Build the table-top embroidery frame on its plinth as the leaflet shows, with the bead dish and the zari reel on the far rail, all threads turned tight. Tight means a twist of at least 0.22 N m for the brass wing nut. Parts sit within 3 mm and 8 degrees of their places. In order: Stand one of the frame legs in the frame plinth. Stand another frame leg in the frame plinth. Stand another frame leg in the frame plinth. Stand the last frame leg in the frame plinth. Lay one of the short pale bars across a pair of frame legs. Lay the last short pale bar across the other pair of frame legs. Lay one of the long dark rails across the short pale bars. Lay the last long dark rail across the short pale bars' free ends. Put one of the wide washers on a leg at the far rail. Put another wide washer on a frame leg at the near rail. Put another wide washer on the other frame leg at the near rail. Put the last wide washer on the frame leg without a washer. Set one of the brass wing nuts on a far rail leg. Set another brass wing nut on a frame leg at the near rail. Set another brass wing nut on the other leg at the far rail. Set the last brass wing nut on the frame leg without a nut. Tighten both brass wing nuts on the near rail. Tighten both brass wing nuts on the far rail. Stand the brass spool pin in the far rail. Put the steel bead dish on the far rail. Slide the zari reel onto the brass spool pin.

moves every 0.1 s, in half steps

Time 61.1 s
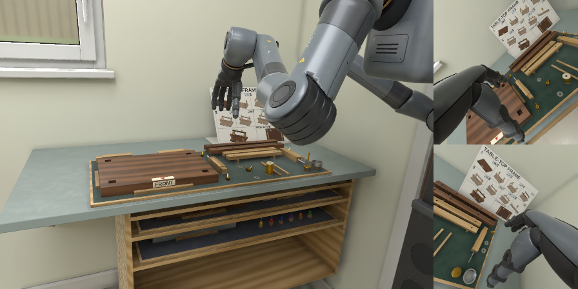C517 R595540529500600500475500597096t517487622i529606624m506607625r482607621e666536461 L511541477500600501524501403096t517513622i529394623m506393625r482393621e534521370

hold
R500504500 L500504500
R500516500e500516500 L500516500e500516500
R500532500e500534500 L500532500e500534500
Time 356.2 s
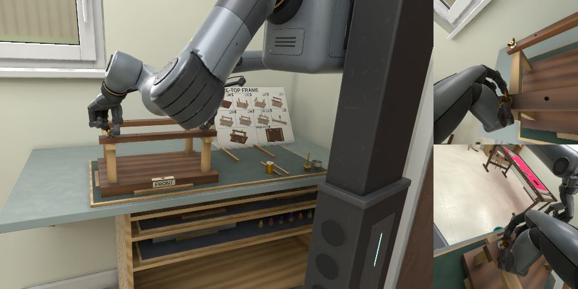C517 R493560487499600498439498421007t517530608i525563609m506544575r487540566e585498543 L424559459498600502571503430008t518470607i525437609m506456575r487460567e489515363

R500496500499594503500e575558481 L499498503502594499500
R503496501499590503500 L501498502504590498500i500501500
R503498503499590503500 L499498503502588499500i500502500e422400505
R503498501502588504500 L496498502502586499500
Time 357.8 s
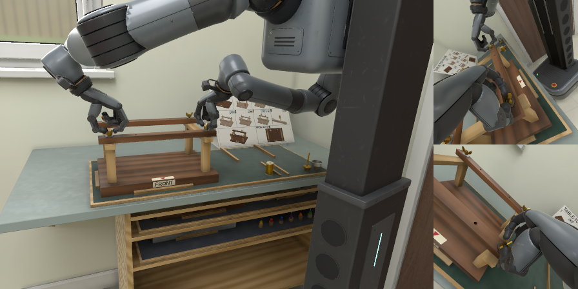C517 R494558487497600503438496579006t518530607i525563609m506544575r487540566e589534500 L425557460503600502414504449006t517469608i525438609m506456575r487460567e454495386

R499482503500380500500e561460618 L497482499500380500500
R496480502500382500500t499500500e548444619 L497480497502380499500t500501500
R496480502500384500500e531430610 L496482495501384502500
R497484499498398501500e516428593 L497488497501398502500
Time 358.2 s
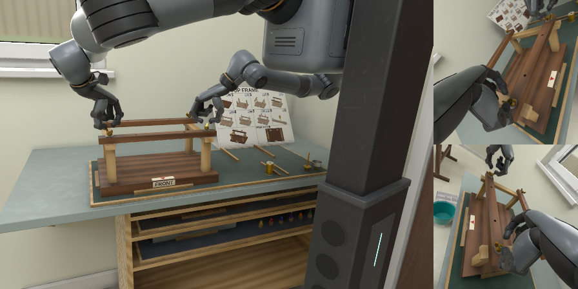C517 R494555487497600501401496515006t518531607i525563609m506544575r487540566e599523524 L424554460501600503473503404006t517470608i525437609m506456575r487460567e464487365

R496490502498410501500 L502494499503410501500e535466450
R496496502498418501500 L503498501503418501500e538500462
R497498499497418499500 L503498501503420501500e551550472
R497498499497418499500 L504498498501420502500
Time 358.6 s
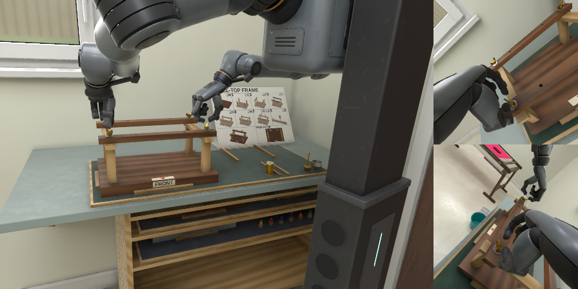C517 R493554487497600499415497447006t517531607i525563609m506544575r487540566e596507539 L424553459500600504542504409007t517470608i525437609m506456575r487460567e472487357

R496498500499416498500e448430535 L502498499501416502500
R497500499499408498500 L502498499501408502500
R498498496497400499500 L502500499499400503500
R498498496497390499500 L502500499499390503500
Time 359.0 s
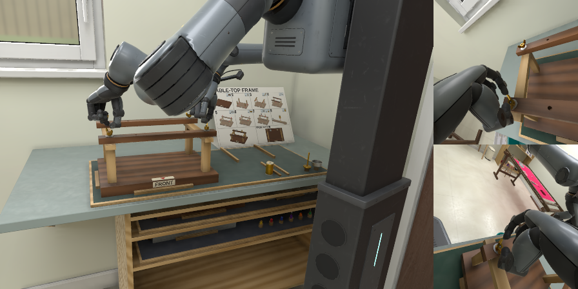C517 R493554487498600498469497405006t517531607i525563609m506544575r487540566e583495543 L424553458498600503590503458007t517470608i525437609m506456575r487460567e484509361

R500498494497382499500 L503498501498382501500e513594597
R501500491499380498500 L504500500498380501500
R501502493499380498500 L504504500498380501500
R502514495499414498500 L505516502498414501500
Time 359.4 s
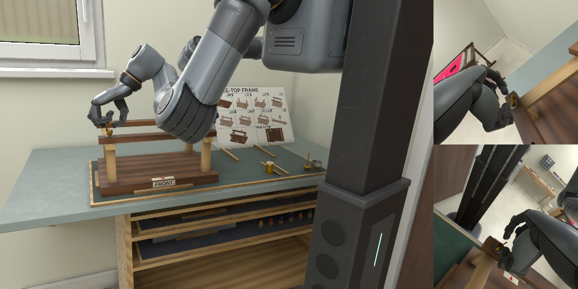C517 R493555486500600497543497410006t517531607i525563609m506544575r487540566e561491534 L425554458497600502595502532007t517470608i525437609m506456575r487460567e487527384

R501528497499462498500 L505530502e500518541
R502526499502526499500 L502526499496526502500e496484465
R500512500500582500500 L499512498498582501500e494454405
R502500504500612500500 L500500500500612500500e492428379
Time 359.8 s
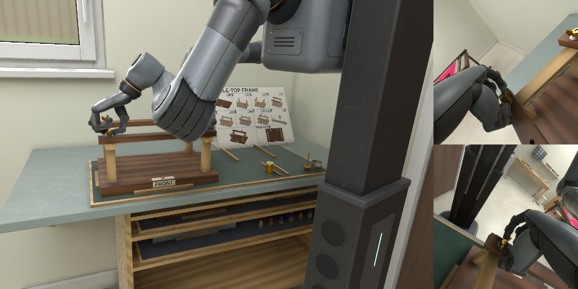C517 R493560486501600497522497402006t517530607i525563609m506544575r487540566e563494534 L424559458497600500599503511007t517470608i525437609m506456575r487460567e486525380

R502498506500620500500 L503498501502620499500
R500498504498614501500 L501498502502616499500
R500498504499608503500 L499498503502608499500e465394428
R499498503499598503500t500500501 L497498503502598499500
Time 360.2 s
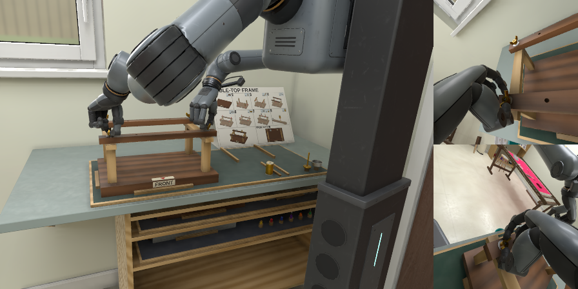C517 R493560487499600498444498417007t517530607i525563609m506544575r487540566e584497543 L424559459498600502576503435008t517470608i525436609m506456575r487460567e482505360

R500496500497586503500e570544492 L497498503504586498500
R503496501499578503500 L499498503504578498500i500502499
R503498501499574503500t501500500 L501498502502574499500
R501498502501566502500 L498498501502566499500e428374541
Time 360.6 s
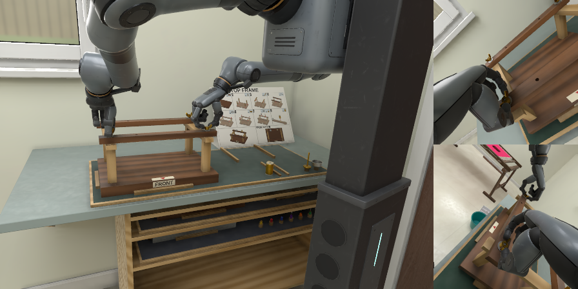C517 R493559487497600498408496460008t517529608i525563609m506544575r487540566e597508539 L424559459500600503528503404008t517470608i525437609m506456575r487460567e467479359

R501498502501560502500 L496496500502558499500t500499499e458432533
R501498502501556502500 L496496502501554502500
R502498499501556502500t501501499 L502496504502556499500e497552512
R502500499502570499500 L502498504501572497500
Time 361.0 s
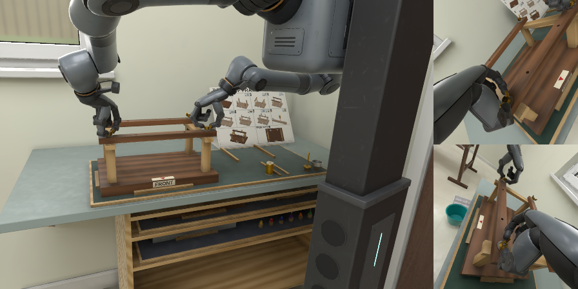C517 R494559488496600499400496501008t517529608i525563609m506544575r487540566e601519529 L424559460500600504487504401007t517470607i525437609m506456575r487460567e462475364

R504500498502594499500 L504498505501596497500
R504500498500612500500 L504496505502612499500
R504500498500620500500e447552385 L504496505500620500500t500499500
R503498497502622499500t501502500i500500501 L504496505499622498500
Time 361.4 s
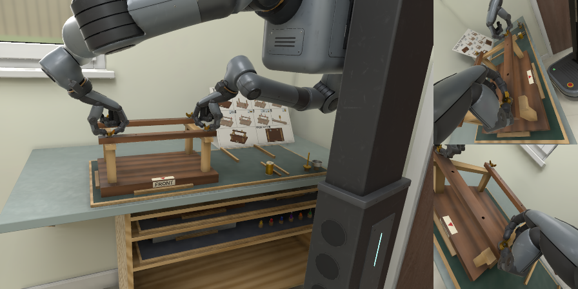C517 R494560488497600501424497565008t517529608i525563609m506544575r487540566e596533507 L425559460502600504426504433007t517470607i525437609m506456575r487460567e456490378

R503498497504622498500 L503498503499622498500
R502498495502594499500 L503498503499594498500
R502498495502546499500 L503496501497548499500i500501500
R502496499502486499500t501501499i500500499e503498518 L503496501496488502500
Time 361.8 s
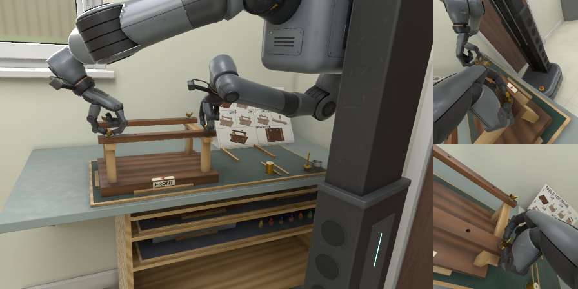C517 R494559487498600503477497597006t517531608i525563610m506544575r487540566e584535488 L425559460505600502401505490007t518470608i525438609m506456575r487460567e451494394

R499494503501428497500 L501494502499428503500
R498490505500394500500e561484609 L498488501498392501500
R499484503500382500500e566470620 L497482497500382500500i500499500
R498480501500380500500e558454617 L496480495500380500500
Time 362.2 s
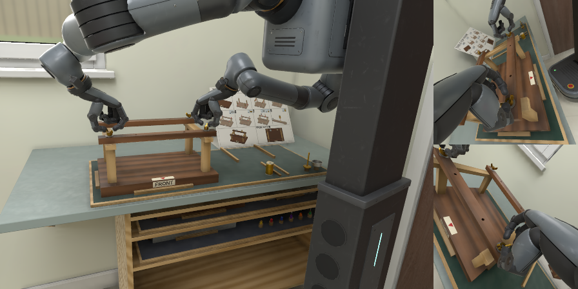C517 R494558488497600503423496563006t518531607i525563609m506544575r487540566e595532508 L425557460503600503428504431006t517469607i525438609m506456575r487460567e456489377

R496480502500382500500t500499500e542442610 L496482495501382502500t500501500
R496482502498396501500t499499500e526436598 L497484497501396502500t500501500
R498488501498418501500 L500490500503418501500
R498494501498434501500 L500496500503436501500
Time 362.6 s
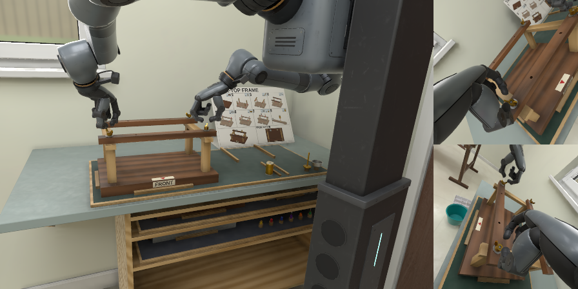C517 R494554487496600501401496488007t517530607i525563609m506544575r487540566e600520528 L424553459500600503501503400007t517470607i525437609m506456575r487460567e462472363

R496498500497442499500 L503500501502444499500e516474480
R496498500497442499500 L504500500502444499500e531532470
R497498499498438501500 L504500500501438502500
R499498498498434501500 L504500498501434502500
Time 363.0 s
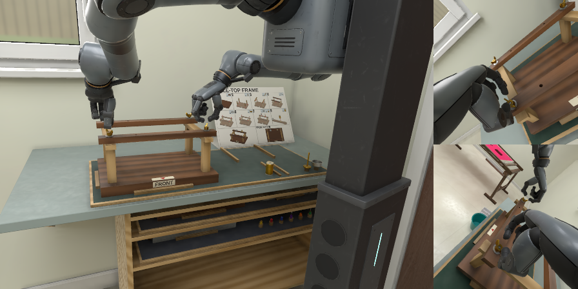C517 R493554487496600498416496446007t517530607i525563609m506544575r487540566e597508538 L424553459500600504543504410007t517470607i525437609m506456575r487460567e468476358

R499500498499430498500 L502498499501430502500
R497502499499418498500 L502500499499418503500
R497500499499402498500e421456503 L502500499499402503500
R497498497499392498500 L500500500499392503500
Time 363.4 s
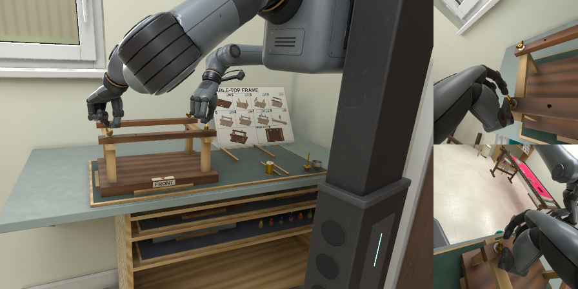C517 R493555487498600498465497406007t517530607i525563609m506544575r487540566e584497543 L424553458498600503589504454007t517470607i525437609m506456575r487460567e479501359

R499498492497382499500 L503500501498384501500
R499498492497380499500 L504500500498380501500e498596609
R501500493499378498500 L504502500498380501500
R502502495499404498500e414472450 L505504502496406502500
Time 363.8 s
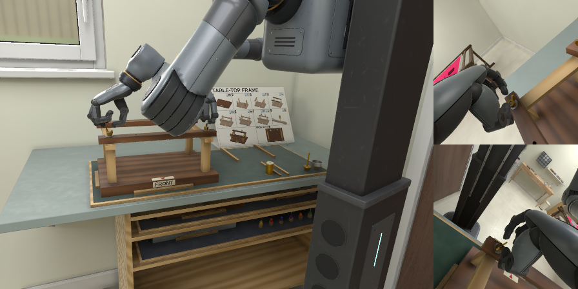C517 R493555486500600497548497412007t517530607i525563609m506544575r487540566e562492534 L425554458497600501593502537007t517470607i525437609m506456575r487460567e481522380

R502500495499452498500 L506502504496454500500
L505500502497488499500
L506498498
hold
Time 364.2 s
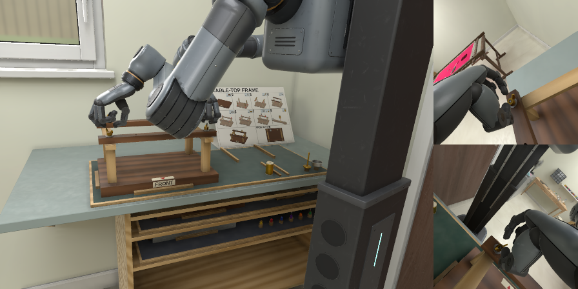C517 R493555485501600497558497418007t517530607i525563609m506544575r487540566e557490531 L425554458497600500588503548007t517470607i525437609m506456575r487460567e482526387

hold
hold
L498500501e519518514
Le543534530
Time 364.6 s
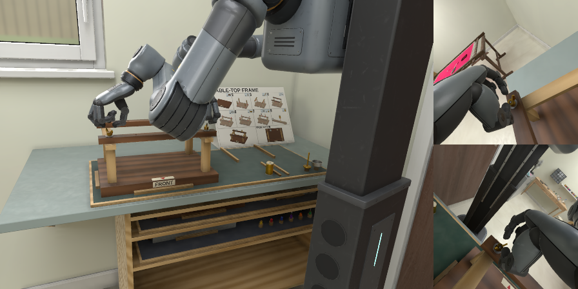C517 R493555485501600497558497418007t517530607i525563609m506544575r487540566e557490531 L425554458497600500588503548007t517470607i525437609m506456575r487460567e483527388

L503500501e556540539
Le557536543
L501500502e559532547
Le558526549
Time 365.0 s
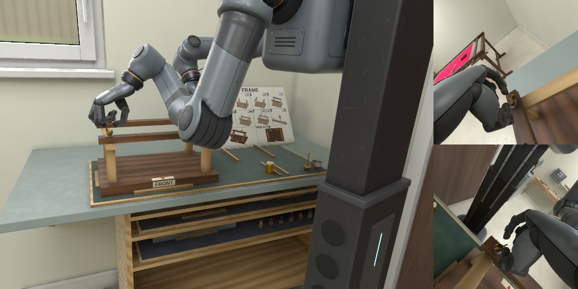C517 R493555485501600497558497418007t517530607i525563609m506544575r487540566e557490531 L425554458498600500588502548007t517470607i525437609m506456575r487460567e495535397

Le556522550
L501500502e557518552
R500512500 L503510501e539510531
R500528500 L502526499e512502493
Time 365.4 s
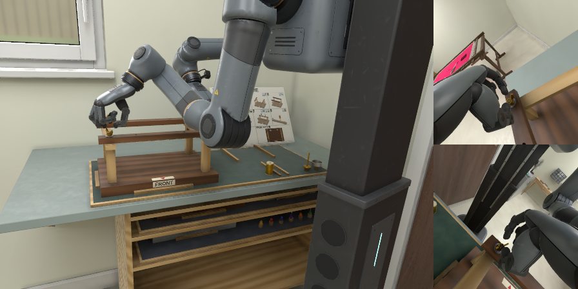C517 R493557485501600497558497418007t517530607i525563609m506544575r487540566e557490530 L426556458497600499588503548007t517470607i525437609m506456575r487460567e506538407

R500530500502530499500 L499530498500530500500e497494442
R497514499502578499500 L497516497500578500500e498484397
R499502503500610500500 L497504499502610499500e496470372
R502498506499620503500 L503498501503620501500
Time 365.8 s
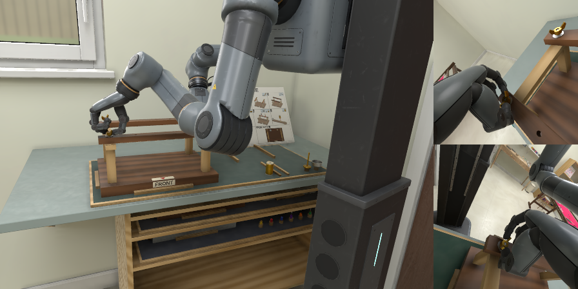C517 R493560486501600498502498400007t517530607i525563609m506544575r487540566e568494537 L424559458497600501600503491008t517470607i525437609m506456575r487460567e505535389

R503498507499614503500 L503496503503616501500
R500498506498606501500t501500501 L500498504502606499500
R500498504498598501500 L497500503504600498500
R499498503499598503500i500499500 L497500503504598498500i500502500
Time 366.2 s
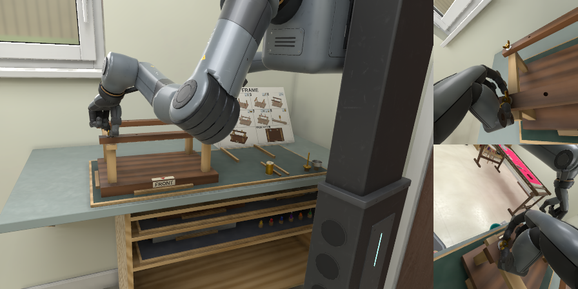C517 R493560487499600498433498426007t517530608i525563609m506544575r487540566e587497543 L424559459498600503565503424008t518471607i525437609m506456575r487460567e496522368

R503498501500596504500 L499498503502596499500
R504498500500600504500 L502498504502600499500e411416479
R503498501501606502500 L500498504501606497500t500499500e413436509
R503498501501612502500 L499498503503610497500i500501499
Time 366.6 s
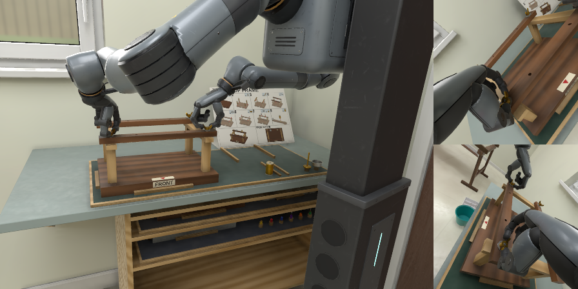C517 R494560487497600499402497482007t517530608i525563609m506544575r487540566e599514533 L424559460500600503505503400008t518471607i525437609m506456575r487460567e477506364

R503498501501616502500 L499496503503616497500
R504498498503620501500 L502494504503620497500t499498500
R504498498503622501500t501501499 L504494505501622497500
R503498497503622501500e434542380 L503494503502622499500
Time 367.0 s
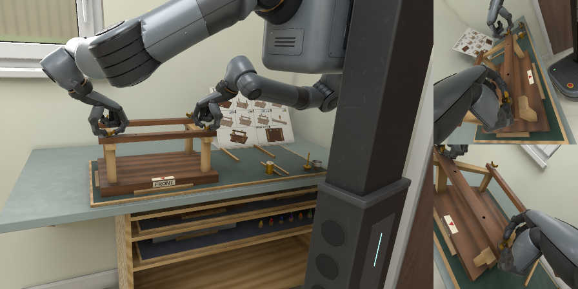C517 R494560488497600501430497572007t517529608i525563609m506544575r487540566e595532509 L425559460502600503420504440008t517471608i525437609m506456575r487460567e461502379

R503498497502622499500 L503494501502620499500
R503498497502600499500e428506413 L503494503499598498500
R502496495502552499500 L503496501497554499500
R500496500502494499500 L503496501497494499500
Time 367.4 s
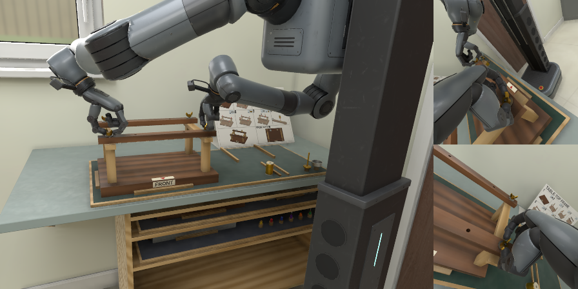C517 R495560487498600503479497598007t517530608i525562609m506544575r487540566e583535492 L425559460504600502400504491007t517470608i525437609m506456575r487460567e454501394

R499494503502434499500t501501499e538492569 L501492502498434501500
R500488504502396499500 L500488500500396500500t500498499e539508418
R499482503500382500500 L499484498500382500500
R498480501498378501500e559450618 L497482499500378500500t501500500i500499501
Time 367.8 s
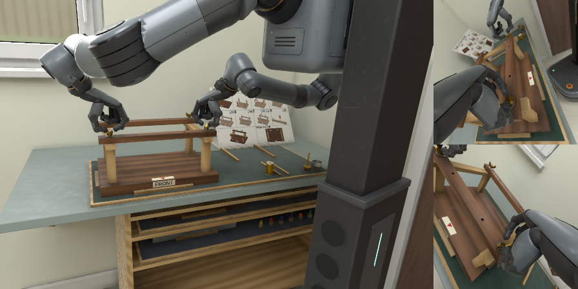C517 R494557487497600502417496556006t518531607i525562609m506544575r487540566e593531510 L425556460503600503434504425005t517469607i525438608m506456575r487460567e461502380

R496480502498378501500t499500501e545434618 L497480497500380500500t500501500
R496482502498380501500e527420610 L498482496501382502500e573500415
R496488500498386501500e504408598 L499490498501386502500t500501500e575512436
R497494499498390501500 L501494497501390502500e574530460
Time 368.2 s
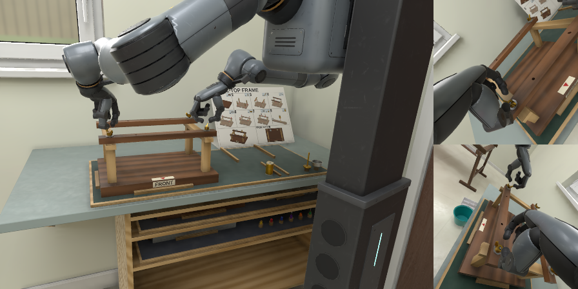C517 R493555487497600500404497474006t517530608i525562609m506544575r487540566e599515533 L424554459500600503514503401007t517470607i525437609m506456575r487460567e475502363

R497498499497396499500 L502496499501396502500
R496498500497398499500e441402551 L502498499501398502500e575576514
R496498500497402499500 L502500499501400502500
R497498497497400499500 L504500500501398502500
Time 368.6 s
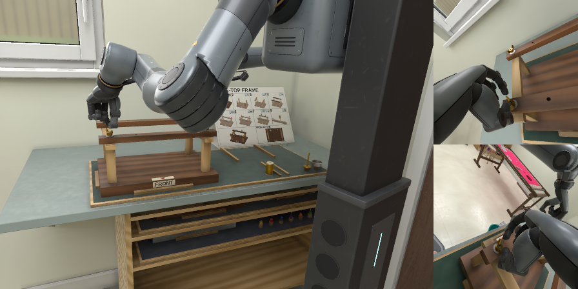C517 R493555487498600498447497415006t517530608i525562609m506544575r487540566e587495545 L424554459499600504578503437007t517470607i525437609m506456575r487460567e491516364

R498496494497396499500 L504498500499396503500
R500496494497388499500 L504498498497388503500
R501498493499380498500 L504500498496382502500e512562616
R501502493499376498500 L505502502498378501500
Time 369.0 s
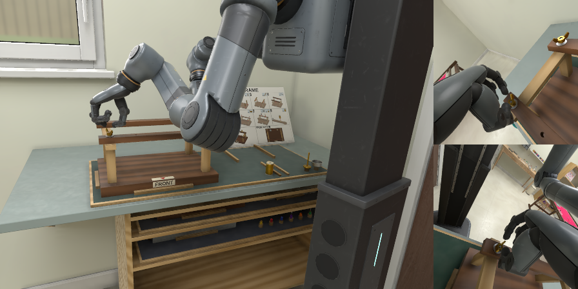C517 R493555486499600497527497404006t517530608i525562609m506544575r487540566e568490538 L425554458497600501599503516007t517470607i525437609m506456575r487460567e498531384

R501512493498402496500 L505510502498402501500
R500526496500448496500 L505526502498448501500
R502528499501506497500 L503530501498508501500e500498485
R503516501502566499500 L500516500498568501500e495478417
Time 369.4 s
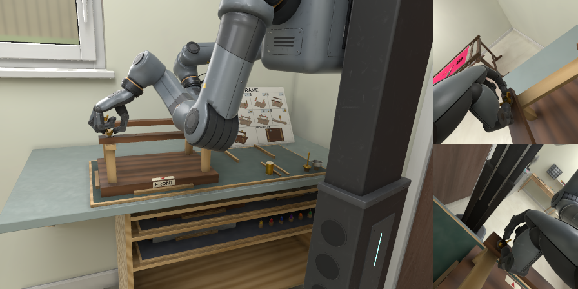C517 R493560485502600497547496412006t517530608i525562609m506544575r487540566e557491530 L425559458497600500593503536007t517470607i525437609m506456575r487460567e499536396

R501504502503606501500 L500502500500606500500e492458379
R502498504501620502500 L501498502500620500500
R500498506499616503500 L502500504502618499500i500501499
R500500504499608503500t501500500i500501500 L500500504502608499500
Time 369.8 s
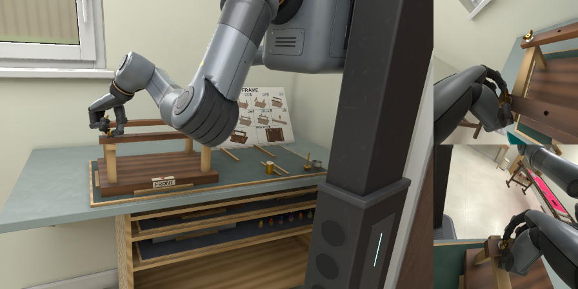C517 R493560487499600498466498406006t517530608i525562609m506544575r487540566e577494542 L425559458497600502589503455007t517470607i525437609m506456575r487460567e495524372

R500500504498600501500 L499500503502600499500e446410423
R501498502498594501500 L499498503502594499500
R500496500499590503500e571568477 L499498503504590498500
R502498499500590504500t501500499 L499500503502590499500i500501500e419398484
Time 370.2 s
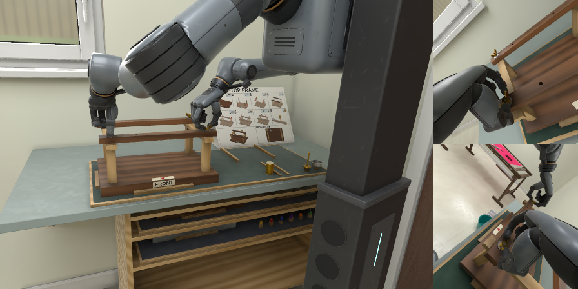C517 R493560487498600498414497450008t517530608i525563609m506544575r487540566e593502542 L424559459499600503540503408007t517470607i525437609m506456575r487460567e482504359

R503498501500592504500 L499500503502592499500e423418509
R503498501501592502500i500499500 L499498503502592499500
R503498501503600501500 L499496503502600499500e441488551
R502498499503610501500 L502496504501612497500
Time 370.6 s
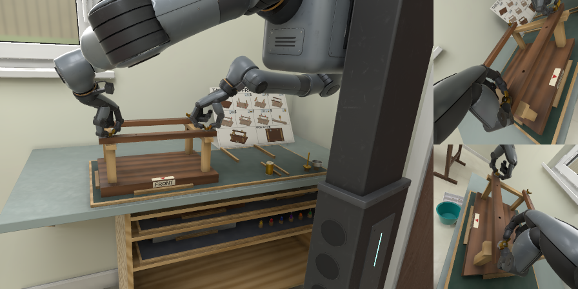C517 R494560488497600500400497508008t517530607i525563609m506544575r487540566e600521527 L424559460500600503481503402008t517470607i525437609m506456575r487460567e467493365

R504498498500618500500e466572388 L504496505503620497500i500502499
R504498498500622500500e441552392 L504496505501624497500
R503498497502624499500e424534393 L504496505501624497500
R503500497504620498500t500501500 L505496502499622498500t500499500
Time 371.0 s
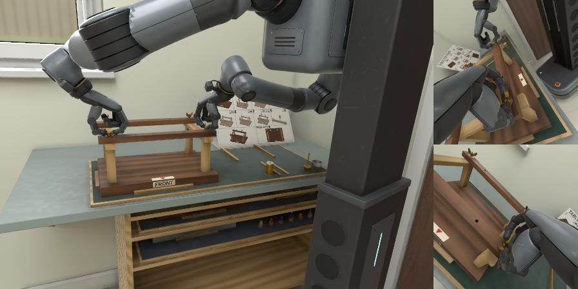C517 R494560488497600502452497588008t517529607i525563609m506544575r487540566e590533504 L425559460503600503407504462008t517471608i525438609m506456575r487460567e456497384

R504498494504590498500 L503494501499592498500i500501500e470496573
R502498495501544497500 L503494501499544498500t499498500
R500496500501480497500 L503494501500482500500
R499494503502422499500e545490581 L501494502498424501500
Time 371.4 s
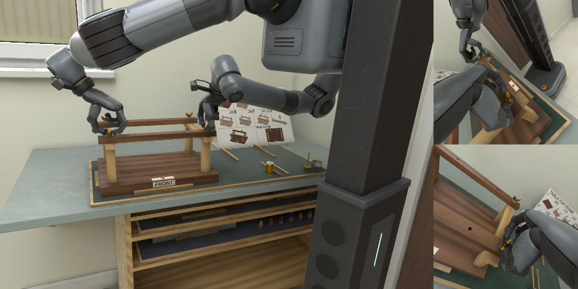C517 R494559487498600503464497593007t517530607i525563609m506544575r487540566e584534494 L425559460504600502403504476006t517470608i525438609m506456575r487460567e452496392

R499490503500390500500t502501501 L498488501498390501500i500499500e538496410
R500484504500380500500t501501500e569468607 L497482499500380500500
R499480503500380500500e561458602 L497480497501380502500t501500500
R497480499500382500500t499500500e544440603 L498482496501382502500t501501500
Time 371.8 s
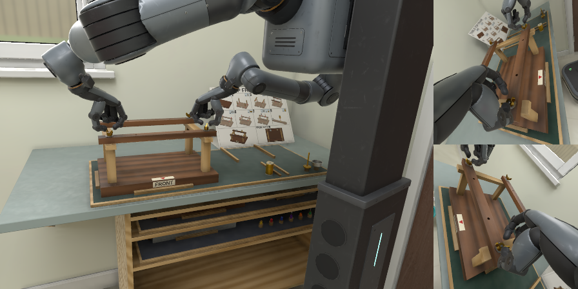C517 R494557488497600502410496543006t518531608i525562609m506544575r487540566e597528517 L424556460502600503446503416006t517469608i525437609m506456575r487460567e461493372

R496482500498390501500e522426599 L498486496501390502500e553466419
R496490502498404501500 L499492498503404501500e547478441
R496496502497412499500t500499500 L500496500503412501500e545500457
R497498499497412499500 L503498501501414502500
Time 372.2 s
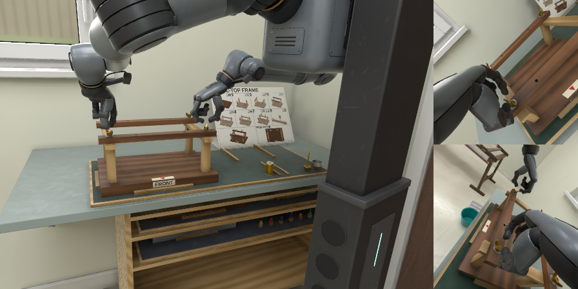C517 R493555487497600500407497463007t517530608i525563609m506544575r487540566e598512536 L424554459500600503525503403007t517470608i525437609m506456575r487460567e471488359

R497498497497412499500 L504498500501412502500
R497498499497410499500e443422539 L504498498501410502500
R497498499497404499500 L502498499501404502500
R497498497497398499500 L502500499499398503500
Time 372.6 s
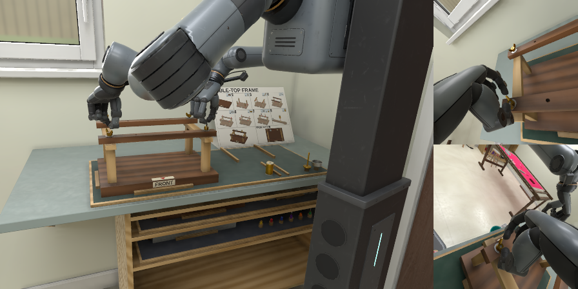C517 R493555487498600498451497413007t517530608i525562609m506544575r487540566e587496544 L424554458499600503581503441007t517470608i525437609m506456575r487460567e483506360

R498496494497392499500 L502498499499392503500
R499498492499384498500 L502498499499384503500
R501500491499378498500 L504500500498380501500
R501504491498378496500e392480435 L505504502498380501500
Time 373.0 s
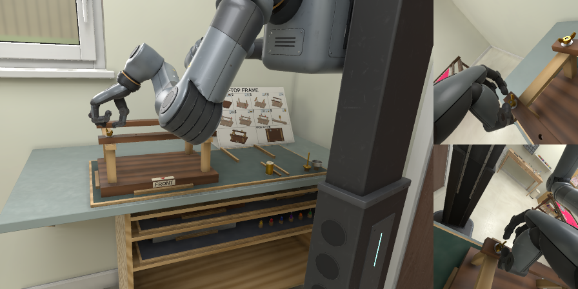C517 R493555486500600497533497406007t517530608i525562609m506544575r487540566e566492537 L425554458497600502598502522007t518470608i525437609m506456575r487460567e489526379

R501502493498414496500e420476449 L505502502496414502500
R501500497499462498500 L505500502496462502500
R504498498
hold
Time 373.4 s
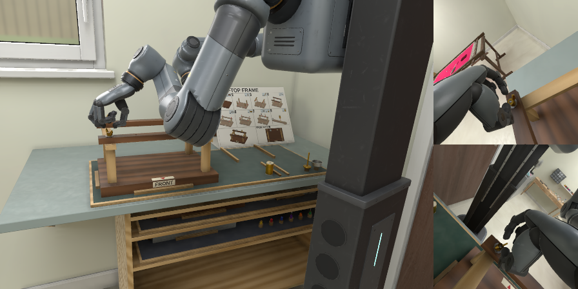C517 R493555485501600497558496418007t517530608i525562609m506544575r487540566e557489531 L425554458497600500588503548007t517470608i525437609m506456575r487460567e489531392

hold
hold
R498518501 L498518501
R498532501502506499500 L500534500500506500500
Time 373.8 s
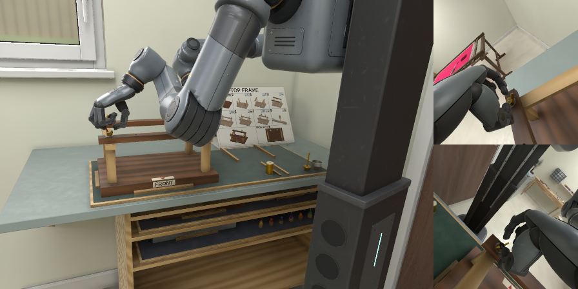C517 R493558485502600497557496418007t517530608i525562609m506544575r487540566e556489531 L425557458497600500588503547007t517470608i525437609m506456575r487460567e489531392

R500526500502548499500 L500526500500548500500
R499508503500594500500e576516552 L497508499500594500500e493450390
R502500506501618502500e603510565 L499498498502618499500e487426371
R502496504499618503500 L501496502502618499500
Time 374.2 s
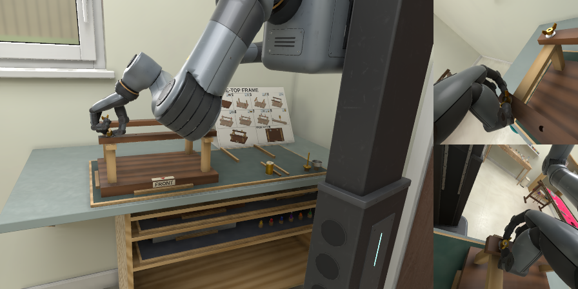C517 R493560486500600498493498400007t517530608i525563609m506544575r487540566e569492539 L425559458497600501598503482008t518470608i525436609m506456575r487460567e489522373

R500496504499610503500 L500498504502610499500
R500498504499600503500 L497498503502600499500e462400429
R500498504499590503500 L497498503504592498500
R501498502497582503500 L499498503504584498500i500502499
